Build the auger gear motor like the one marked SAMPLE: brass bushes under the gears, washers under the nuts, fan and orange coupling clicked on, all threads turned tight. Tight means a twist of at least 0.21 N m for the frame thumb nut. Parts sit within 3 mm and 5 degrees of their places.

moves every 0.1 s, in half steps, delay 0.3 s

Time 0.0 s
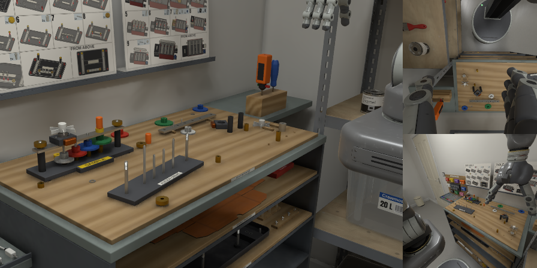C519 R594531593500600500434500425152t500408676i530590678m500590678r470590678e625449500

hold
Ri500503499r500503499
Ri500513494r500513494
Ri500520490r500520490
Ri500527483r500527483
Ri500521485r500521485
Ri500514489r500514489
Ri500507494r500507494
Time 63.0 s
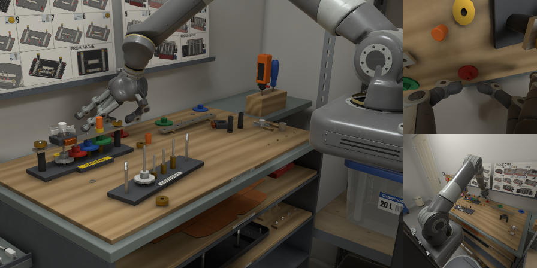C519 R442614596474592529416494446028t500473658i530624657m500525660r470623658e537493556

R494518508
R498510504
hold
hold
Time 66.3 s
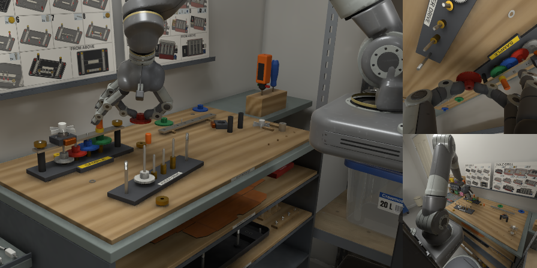C519 R464593538493592539400493499015t500478657i530608669m500517660r470608669e545466520

R530530428498520499500e480514481
R521526455498512499500
R514520478498506499500
R506510490
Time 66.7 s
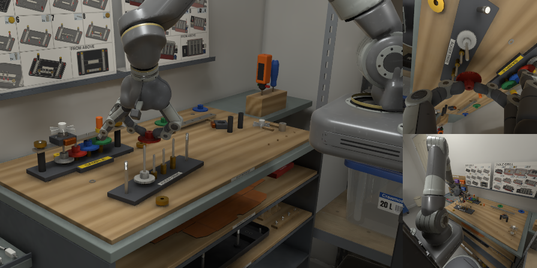C519 R472597516502592540402493520015t500478657i530608669m500517660r470608669e542467510

hold
R500500500i500501499r500501499
hold
hold
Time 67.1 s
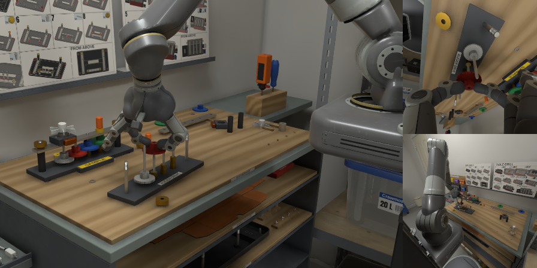C519 R475601511504592539403494524015t500478657i530608669m500517660r470608669e539468508

R499506502501500498500
R499512502
R499516502501500498500
R500514500
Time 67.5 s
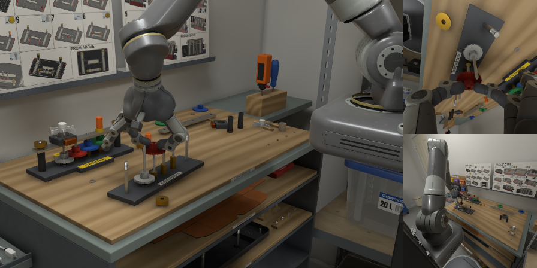C519 R475601511504592539403494524015t500478657i530609668m500517660r470609668e539469508

R500512500
R500510500
hold
hold
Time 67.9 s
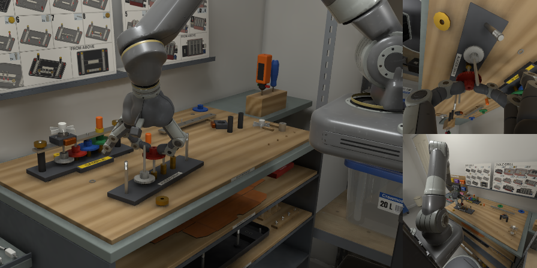C519 R475604511505592539403495524015t500478657i530609668m500517660r470609668e537471508

R502500501
hold
R499502502
R500512500
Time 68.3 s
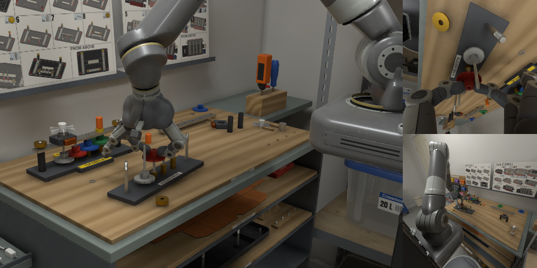C519 R475605511505592539403495524015t500478657i530609668m500517660r470609668e536471508

R502526501
R502534501
R500536500
R500528500
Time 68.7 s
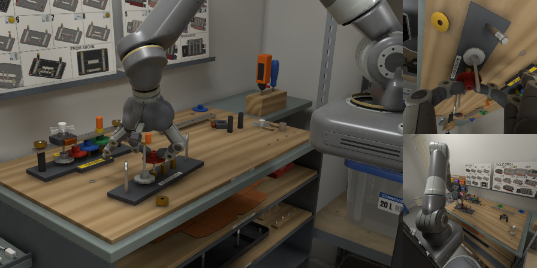C519 R475608512505592539403495524015t500478657i530609668m500517660r470609668e536472508

R500516500
hold
R500502500
hold
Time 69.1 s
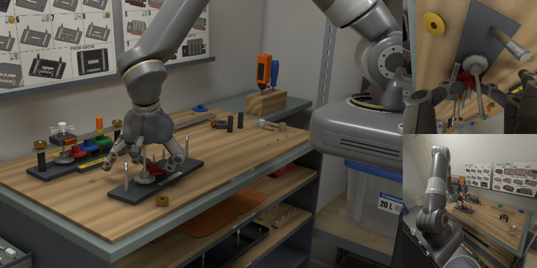C519 R475615512505592540403495524015t500478657i530609668m500517660r470609668e531476508

hold
Rt500501500i500501500m500498500r500501500
Rm500499500
Rt500499500i500499500m500501500r500499500
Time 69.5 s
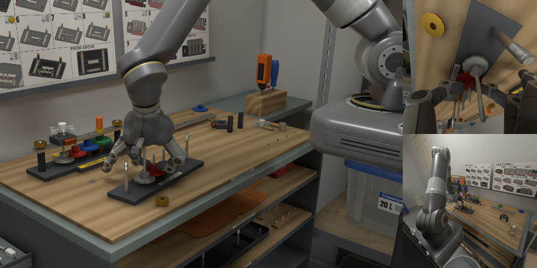C519 R475615512505592539403495524015t500479657i530610668m500517660r470610668e531476508

Rt500498500i500499500m500502500
Rt500496500m500504500
Rt500495500m500504500r500501500
Rt500494501i500508495m500505500r500508495
Rt500495501i500510493m500504500r500510494
Rt500495501i500510493r500511492
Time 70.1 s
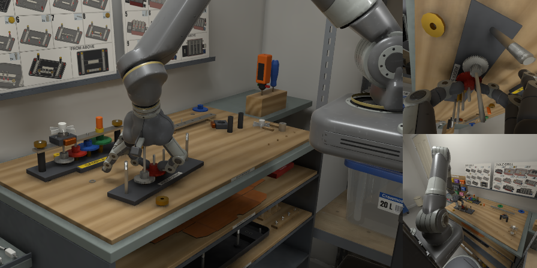C519 R475615512505592539403495524020t500476657i530609668m500520660r470609668e531476508

Ri500508494r500508494
R502498501t500497501i500506495r500504496
R502488501m500501500r500504496
R500474500t500500501i500502498r500502498
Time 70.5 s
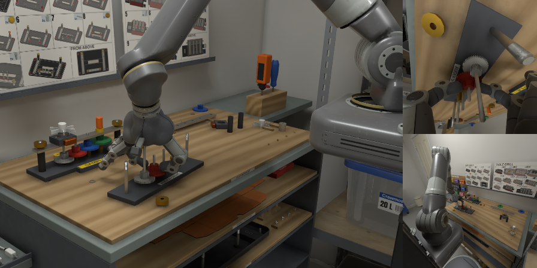C519 R475615512505592539403495524029t500472657i530619661m500524660r470621661e531476508

R501458503t500503500
R504446512
R509442541500494500500t500503500
R515446573500488500500
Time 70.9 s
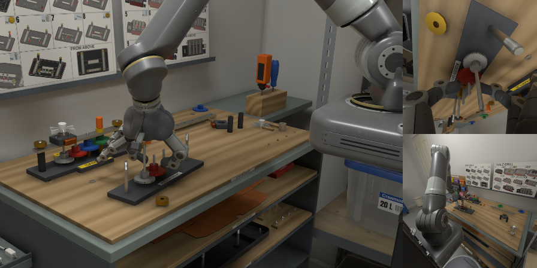C519 R475609512505592539403495524031t500470658i530624657m500525660r470624657e534473508

R520458597498484499500
R523470610500482500500
R523482616500480500500
R524490619501480498500
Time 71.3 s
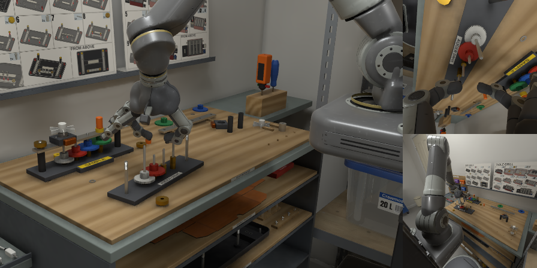C519 R478598526501592539401495516028t500473658i530624657m500525660r470624657e545464513

R524496619501480498500
R522498618500480500500
R525502617501480503500e530496547
R524504619501480503500
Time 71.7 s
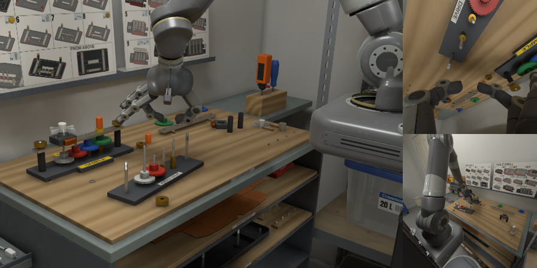C519 R483595552496592539400495500028t500473658i530624657m500525660r470624657e554460522

R524508619500480500500
R522510618500482500500
R522512618502482501500
R522512618502480501500
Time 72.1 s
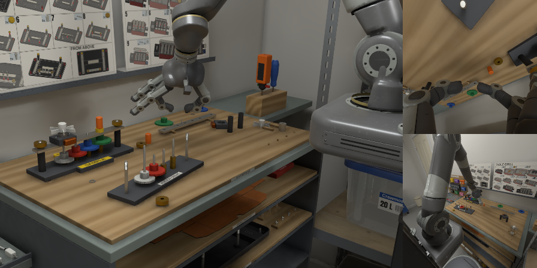C519 R489596579489592538401495484028t500473658i530624657m500525660r470624657e560460533

R523514616499480502500
R522516618499480502500
R522516618500480500500
R522518618500482500500
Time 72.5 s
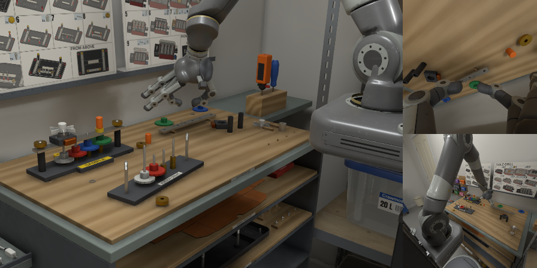C519 R493599605484592535405495470028t500473658i530624657m500525660r470624657e565464547

R521520615501482503500
R520520617501480503500
R520520617502480501500
R520522617502482501500
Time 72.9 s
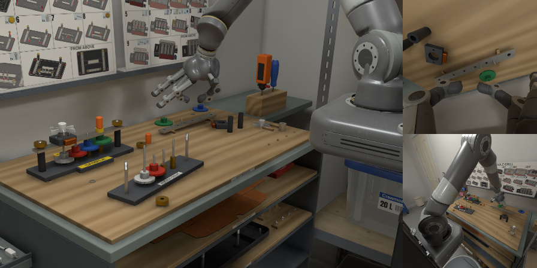C519 R497603628480592533409495458028t500473658i530624657m500525660r470624657e570471561

R518524616499484502500e549584575
R517524614499484502500e541590567
R516522602502486501500e526584552
R511520583502490501500e512572538
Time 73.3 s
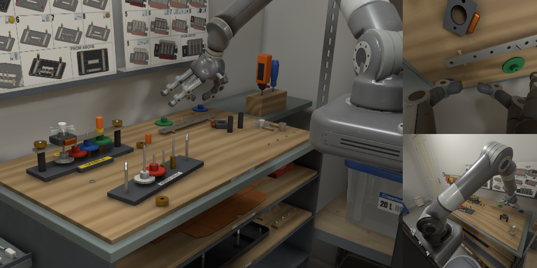C519 R502608657474592528417494444028t500473658i530624657m500525660r470624657e583491583

R506514557502494501500
R502508536
R500502515
R499500502502500501500
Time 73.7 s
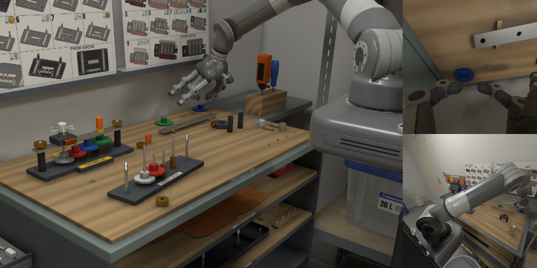C519 R505613676472592526422494438028t500473658i530624657m500525660r470624657e586507593

hold
hold
R496512505
R492524508
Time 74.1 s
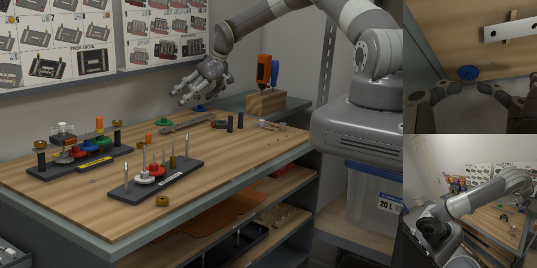C519 R505613678471592527422494437028t500473658i530624657m500525660r470624657e586509593

R490532509
R490534509502500501500
R492528510
R495520507
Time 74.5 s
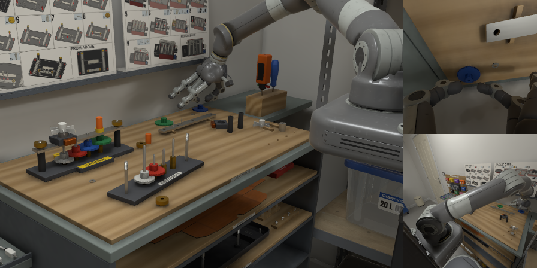C519 R504618679471592526422494437028t500473658i530624657m500525660r470624657e584513594

R498510504
hold
hold
Rt500501500m500498500
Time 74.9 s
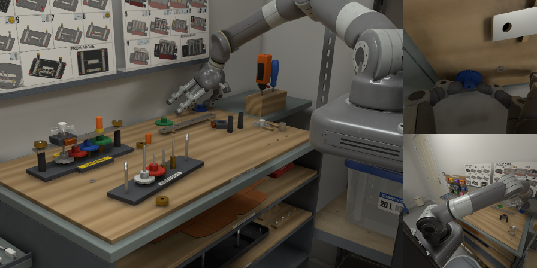C519 R503622681471592527422494437028t500473658i530624657m500525660r470624657e582517595

Rt500504500m500495500
hold
Rt500504500m500495500
Rt500503500m500495500
Rt500503500m500495500
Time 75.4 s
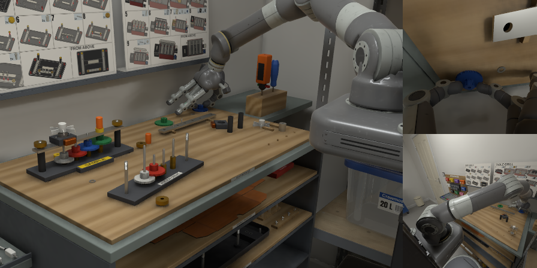C519 R503622681471592527422494437025t500474658i530624657m500523660r470624657e582517595

Rt500503500m500501500
Rt500499500m500499500
Rt500500499i500497503m500496498r500497502
Ri500494505r500493506
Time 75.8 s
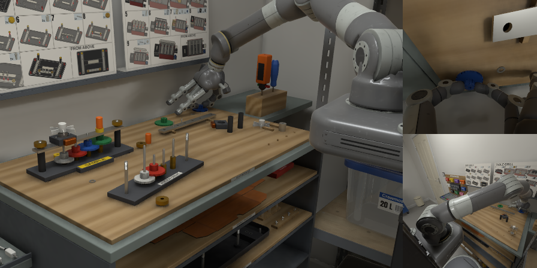C519 R503622680471592527422494437016t500478658i530624657m500518660r470624657e582517595

Rt500502499i500493506m500495498r500492506
R501492498i500492506m500497499r500493506
R504480495i500492506m500497499r500492506
R509460489i500493505r500493505
R513446479r500496503
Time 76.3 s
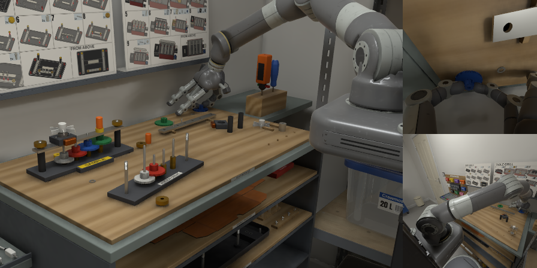C519 R503622681471592527422494437015t500478658i530619661m500516660r470618662e582517595

R507452453498502499500
R496466422498506499500
R487474397500512500500
R484474383500514500500
